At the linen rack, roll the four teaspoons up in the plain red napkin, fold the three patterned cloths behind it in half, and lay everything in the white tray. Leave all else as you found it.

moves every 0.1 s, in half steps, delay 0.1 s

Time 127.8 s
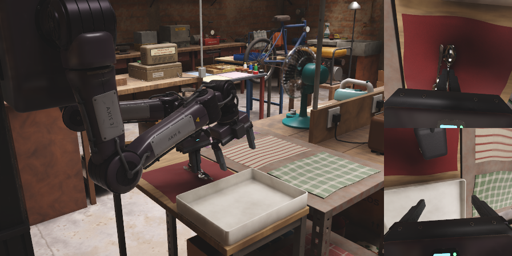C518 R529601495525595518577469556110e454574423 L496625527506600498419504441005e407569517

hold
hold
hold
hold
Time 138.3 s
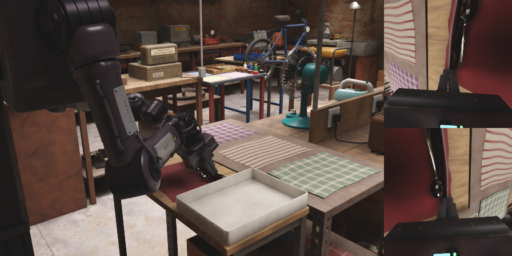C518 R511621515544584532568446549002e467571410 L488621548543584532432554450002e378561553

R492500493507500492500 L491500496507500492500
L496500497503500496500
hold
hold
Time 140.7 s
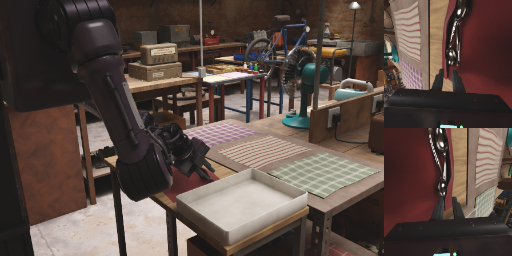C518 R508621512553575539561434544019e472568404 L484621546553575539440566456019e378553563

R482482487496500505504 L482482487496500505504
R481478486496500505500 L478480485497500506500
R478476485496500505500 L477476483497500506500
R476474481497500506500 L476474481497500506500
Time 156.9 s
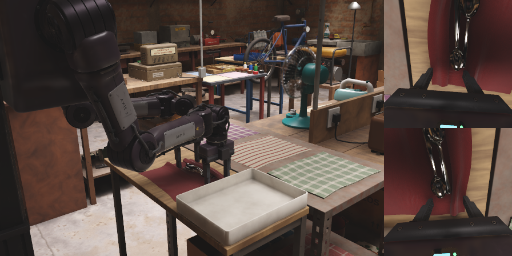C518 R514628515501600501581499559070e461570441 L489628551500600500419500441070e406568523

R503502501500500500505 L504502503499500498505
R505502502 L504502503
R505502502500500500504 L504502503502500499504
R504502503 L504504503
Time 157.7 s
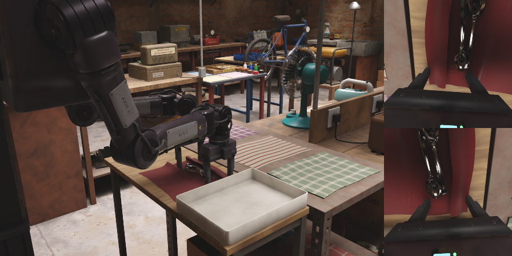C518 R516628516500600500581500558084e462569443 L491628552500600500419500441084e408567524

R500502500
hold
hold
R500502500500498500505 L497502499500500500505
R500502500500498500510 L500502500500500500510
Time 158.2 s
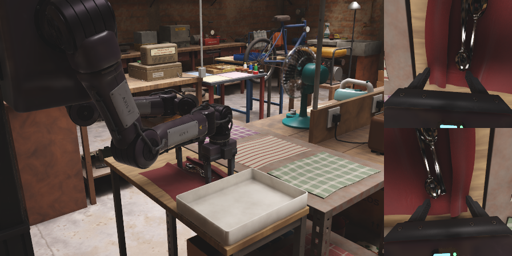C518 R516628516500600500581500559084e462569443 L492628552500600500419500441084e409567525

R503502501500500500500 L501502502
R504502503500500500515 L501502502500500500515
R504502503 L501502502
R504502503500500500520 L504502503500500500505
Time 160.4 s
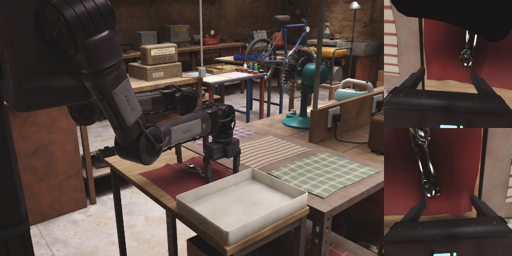C518 R518628518500600500581500559108e464568445 L494623554503600502419503441108e409567524

L500488475497500495500
L502488467495502491466
L502488458494502489500
L502490458493500492500
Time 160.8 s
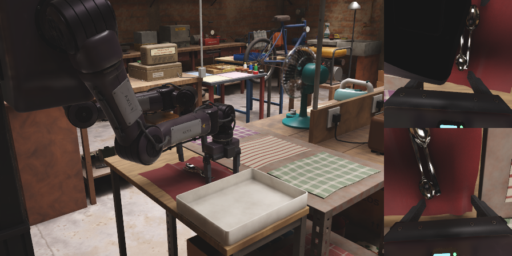C518 R518628518500600500581500559108e464568445 L494620549507600500419506441086e408568520

L501494472495500496500
Le511494508
hold
Le518492520
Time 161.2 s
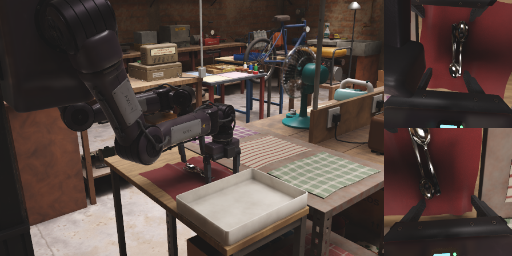C518 R518628518500600500581500559108e464568445 L495619543511599497419507441074e407569517

Le520490523
L500496488499500498488
L501494470495500496500
L502494467494500494500e505500493
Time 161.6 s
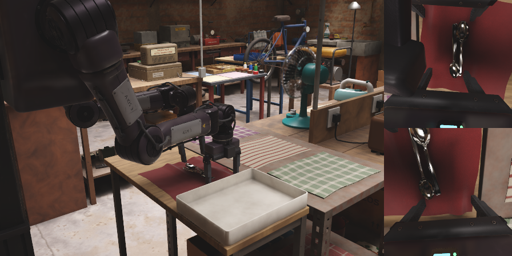C518 R519628518500600500581500559108e464568445 L495619543512599497420508441074e409568520

L499496482e510496510
Le511492517
L499500494497502499489
L501498481496502497500
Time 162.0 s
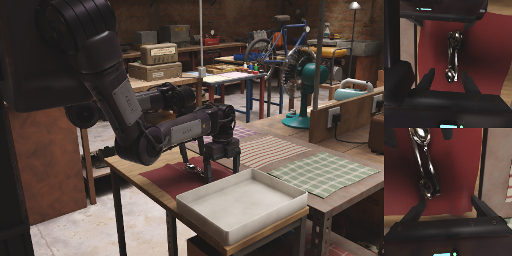C518 R518628518500600500581500559108e464568445 L495618538515599495420509441062e410568519

L502498471496500497495
L502500471
L501504477499500498495
L501508481498500496500
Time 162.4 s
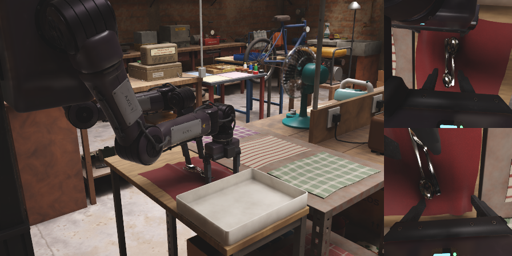C518 R518628518500600500581500559108e464568445 L496619533516598492420508441045e409568518

L501510486
hold
hold
hold
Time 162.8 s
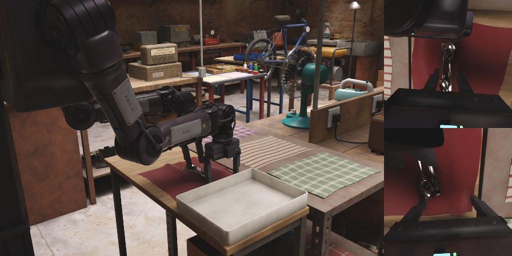C518 R518628518500600500581500559108e464568445 L497621531517598491420509441040e407568519

hold
hold
L499510498497500504500
L501520497496500505497
L502522499496500505500
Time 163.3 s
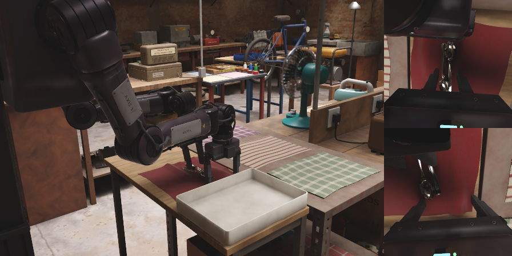C518 R518628518500600500581500559108e464568445 L497622530516598490420507441040e408568519

L499518498497500504500
L499514498499500503500
L501510497499502503491
L499506498
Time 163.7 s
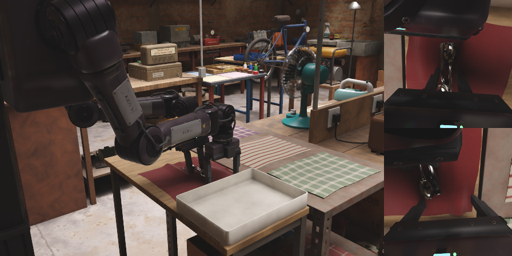C518 R518628518500600500581500559108e464568445 L497626530513598488419504441031e409567521

L498502496500500500494
hold
L498500496
L496500497
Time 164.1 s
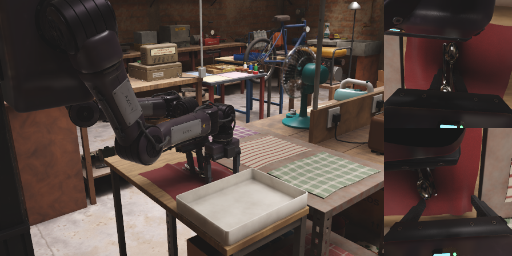C518 R518628518500600500581500559108e464568445 L497627530512599488419503441025e410567522

L495500498
L494500497
L493498495
L492498493
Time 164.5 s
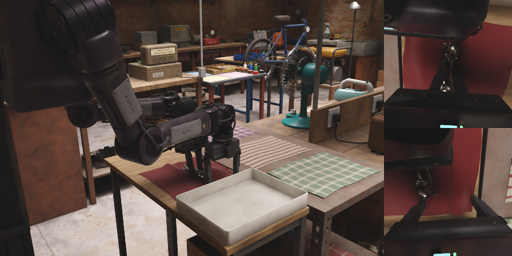C518 R519628518500600500581500559108e464568445 L497627529512599488419503441025e409567521

L491498491
L488498491
L486498492
L485500490
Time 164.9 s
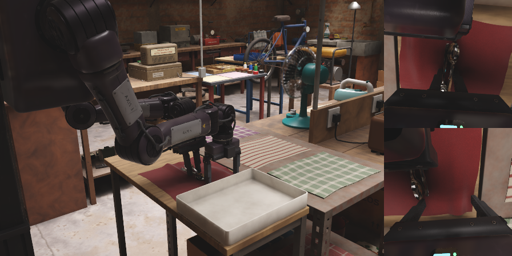C518 R519628518500600500581500559108e464568445 L495627528513599488419503441025e407568520

L484500488503500501500
L482498487
L479500487
L481500486
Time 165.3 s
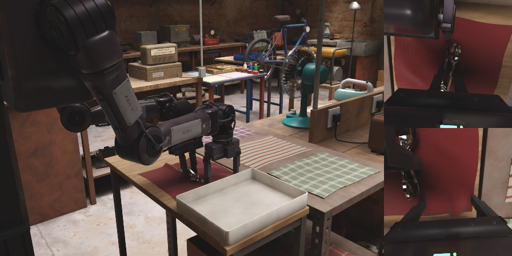C518 R518628518500600500581500559108e464568445 L491627525512599489419504441025e404570518

L480498484501500502500
L478498485
L477500483
L474500482503500501500
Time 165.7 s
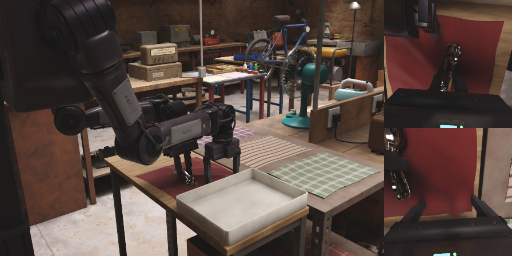C518 R519628518500600500581500559108e464568445 L487627522512599490419503441025e401571514

L477498483
L485498490
hold
hold
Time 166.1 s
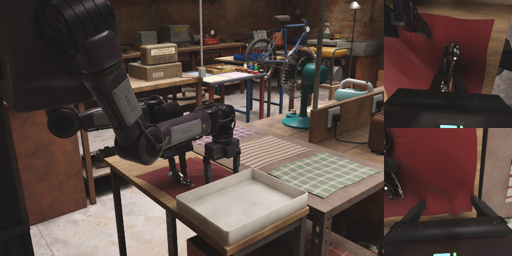C518 R518628518500600500581500559108e464568445 L483627519511599491419504441025e397572512

L499500498
hold
hold
L497500499498496501497
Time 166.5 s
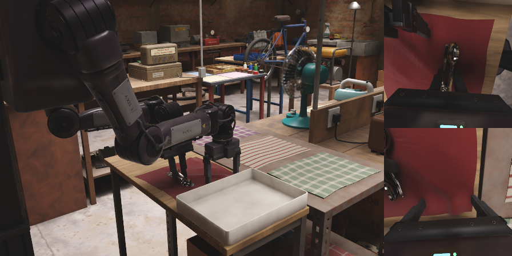C518 R518628518500600500581500559108e464568445 L483627519511599491419504441025e397572512

L497500499498492501495
L496498497500490500500
L497498499500490500500
L499500498498492501500
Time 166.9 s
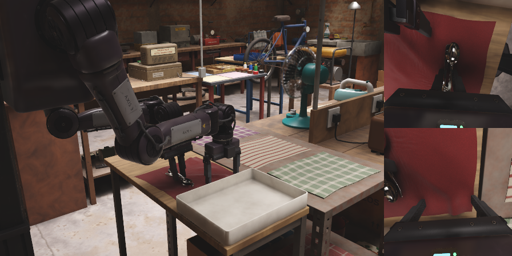C518 R518628518500600500581500559108e464568445 L483627519511599491423503436020e396572511

L499498498498492501500
L499498498500490500500
L499498498500490500500
L497498499498492501500
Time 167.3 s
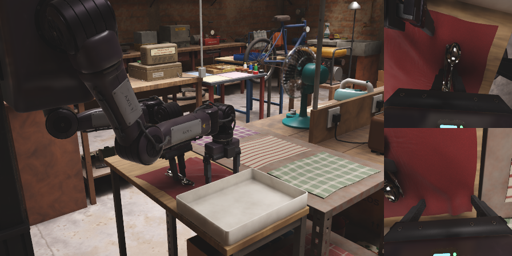C518 R518628518500600500581500559108e464568445 L483627519511599491427502431020e396573511

L497498499498492501500
L499500498499492503500
L499500498501492502500
L499498498500494500500
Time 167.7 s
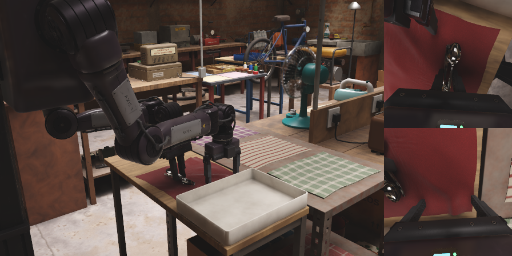C518 R518628518500600500581500559108e464568445 L483627519510599491432500427020e396573510

L497498499
hold
hold
hold
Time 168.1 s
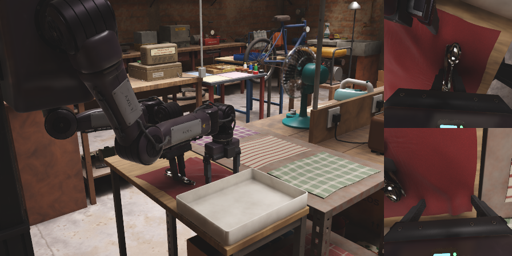C518 R518628518500600500581500559108e464568445 L483627519511599491433500425020e395573510

L499500498500500500504
hold
hold
hold
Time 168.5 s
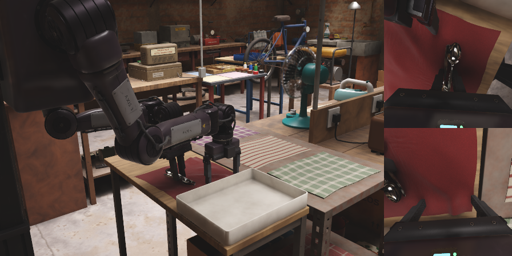C518 R518628518500600500581500559108e464568445 L483627519511599491433500425021e395573510

L498498501500500500504
hold
hold
hold
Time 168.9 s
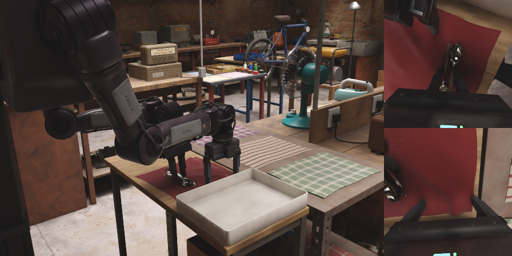C518 R518628518500600500581500559108e464568445 L483627519511599491433500425028e396573510

hold
R499500498 L499496498
R499488498e501482506 L499484498e504484507
R499470498e501464506 L497468499e503466510
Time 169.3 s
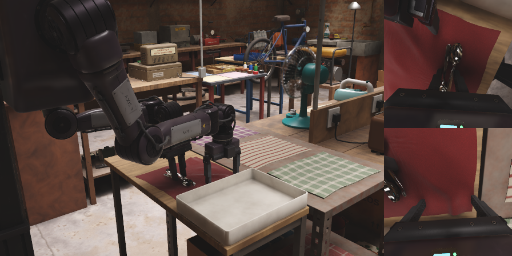C518 R519628518500600500581500559108e464568445 L483627519511599491433500425028e396573509

R499452498e503454505 L497454499e504456503
R498446496e504456503 L497446499e507456492
R498448496e504456503 L499448498e508458493
R499456498e505456504 L497456499e504458503
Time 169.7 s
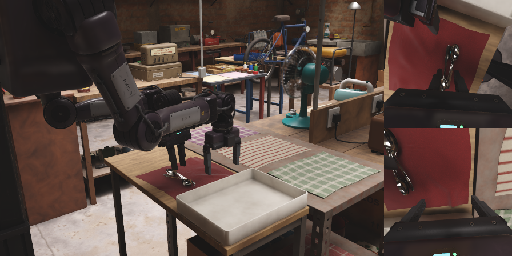C518 R519617518500600500581500559108e464559445 L483616519511599491433500425028e396564508

R498460501e503456505 L497462499e502458508
R498468501e504456507 L498470501e500460516
R497482499e503470505 L498484501e499472519
hold
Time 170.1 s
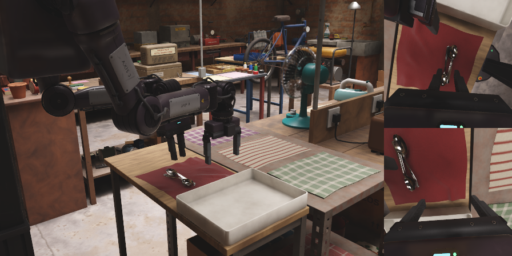C518 R519610518500600500581500559108e464550445 L483608519511599491433500426028e396555509

L499498498
hold
R499498498
R496498497500500500496 L495498498502500499508
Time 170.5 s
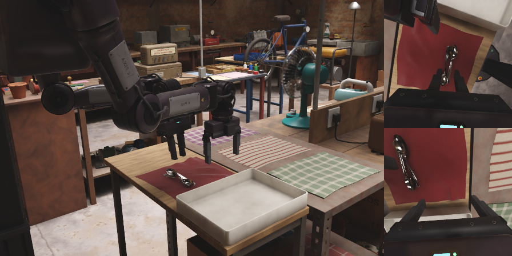C518 R519610518500600500581500559108e464549445 L483609519511599491433500425028e396554510

R472498483503500496500 L470500507508506498500
R444498465506500490492 L437500519514514497516
R428498455509500488500 L422500520519518497500
R426498456509500488488 L424502519519518497524
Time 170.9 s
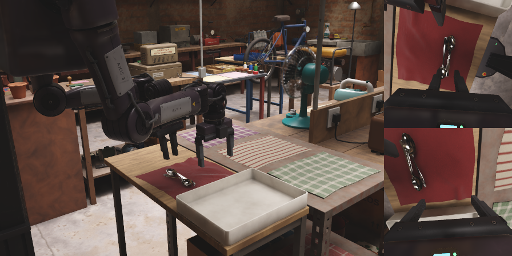C518 R511610513505600503581494559108e459552438 L474609522512599498428507431029e389555512

R432500460508500489500 L434506518517514498500
R441502464506500490485 L446508514514512497509
R448502467507500492500 L455510506511508496500
R449502466507500492496 L465508499511506494505
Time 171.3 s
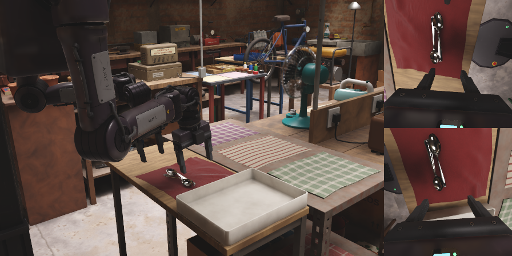C518 R496610504513599509580484558092e451555419 L460610525515598509422517440059e372554524

R452504467507500492500 L472510490510504492500
R457508467507500492496 L476516486507502492503
R458516469508500489500 L480522484507500492500
R459524470508500489496e511486450 L482528485506500490505
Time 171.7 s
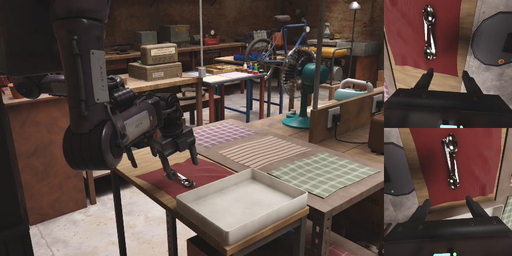C518 R486611497520597515578475557084e450554404 L454613523521597515422526443067e364547542

R464528472507500492500e507488462 L484532488504500491500
R468530474505500493496 L485532490505500493504
R473530480 L488532491503500494500
R481530486503500496500 L490528494503500496500
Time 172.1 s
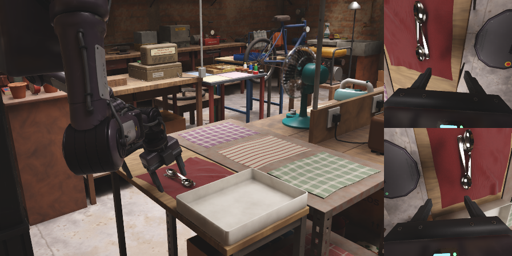C518 R479618491526595519576467556076e453551395 L451620521526594519424533444076e366539556

R488528491 L493524495
R492524493 L496522497502500499500
R494522497 L498520496
R496524497 L498518496
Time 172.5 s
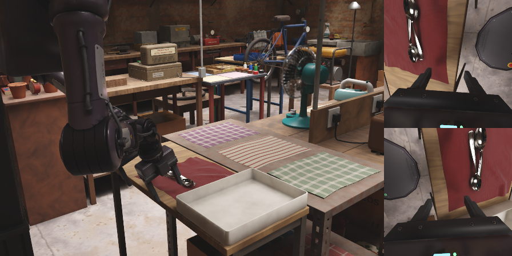C518 R476624490528594520576466555076e453550393 L450626521528594521424535445076e369537558

R499524498 L501516497
R499522498 L499516498
R497514499 L498510496
hold
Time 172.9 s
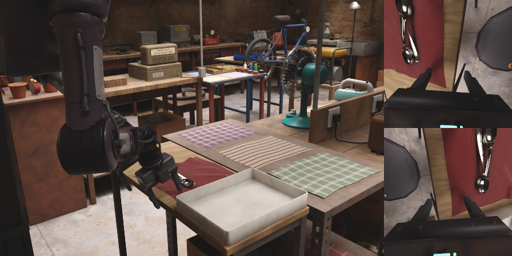C518 R476629490528594520576466555076e451551394 L450630520528594521424534445076e371538558

hold
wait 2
R499502498 L500504500
R499506498 L500506500
R499506498 L499506498
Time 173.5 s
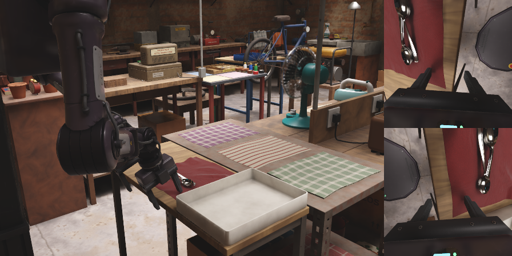C518 R476630490528594520576466555076e451551395 L450630520528594521424534445076e371538558

R499506498 L498506496
R499504498
R499502498 L497502499
hold
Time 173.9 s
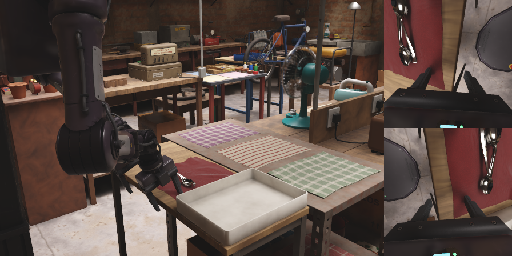C518 R476631490528594520576466555076e451551395 L450631520528594521424535445077e372539557

R496502497 L496502497
R495502496 L494502497
R492502493 L493502495
R489502492 L490502494
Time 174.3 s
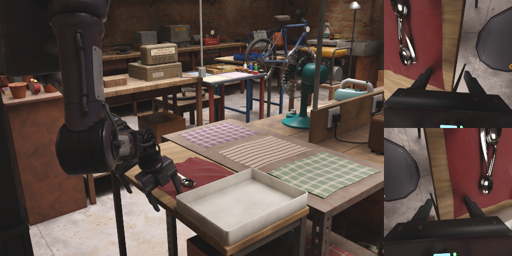C518 R476631489528594520576465555076e451551395 L450631520528594521424535445077e372538558

R488500491 L489502492
R487500489 L488502491
R486502487 L486502492
R483502486 L485502490
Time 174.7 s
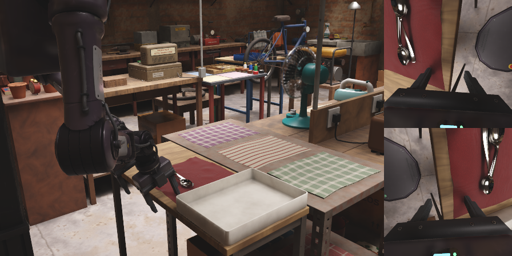C518 R474631488528594520576466555076e451550393 L449631519528594521424535445077e372538558

R482500487 L484502488
R481500486 L483502489
R481502486 L483502489
R480500484 L480502488
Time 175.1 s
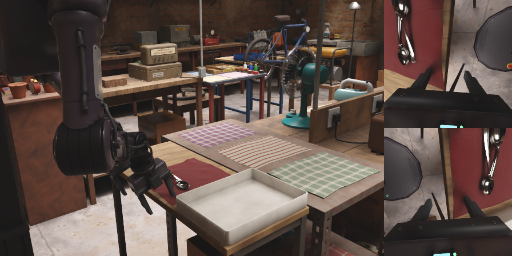C518 R471631485528594520576466555076e451550391 L446631517528594521424535445077e371538558

R477500483 L480502488
R477500483 L479502487
R480500484 L481502486
R487500489 L485502490
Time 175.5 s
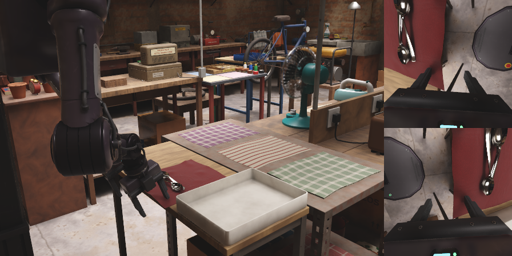C518 R466631482528594520576466555076e451549389 L443631515528594521424535445077e371537559

hold
hold
hold
hold
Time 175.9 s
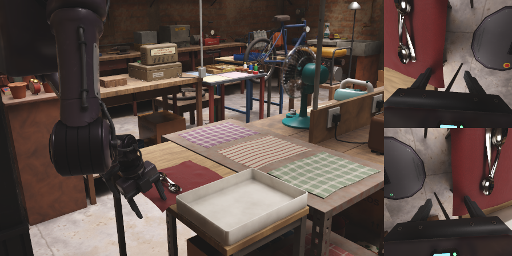C518 R464631481528594520576466555076e451548388 L441631513528594521424535445077e371537559

hold
R500498500503500496497 L499498498501500497497
R501494502503500494496 L499496498503500494500
R501492502507500492500 L502494499507500492496
